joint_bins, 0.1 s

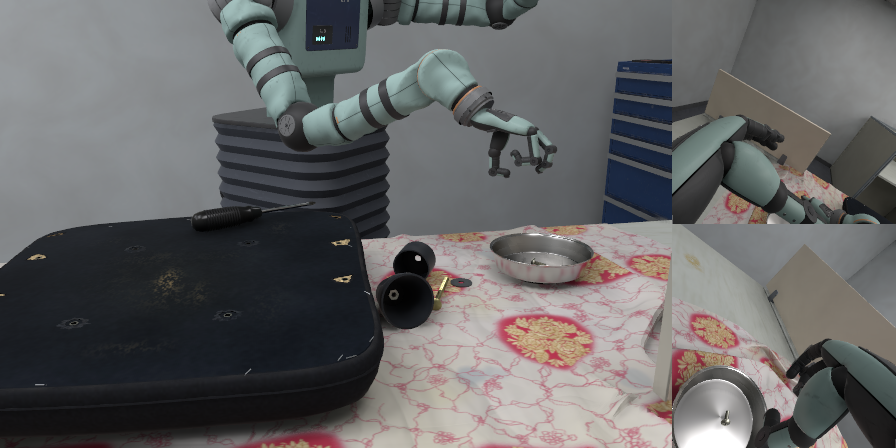R joints 38 12 3 83 28 -76 28, 645 -235 150, 23 0 -97, 97 1 23, 25, tips 13 13 90, 13 65 91, 5 36 62. L joints 69 57 -38 93 -88 45 -131, 576 74 477, -13 -95 -30, -99 12 2, 81, tips 13 10 103, 18 -89 104, 3 -89 105. Torso joints 274. Camera 983 -1083 354, -61 73 -29, 77 63 -4

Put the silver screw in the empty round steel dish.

128 132 124 133 133 122 134 80 128 128 128 128 128 128 128 128 128 128 128 128 128 128 128 128 255 128 128 128 128 128 128 128 128 128 128
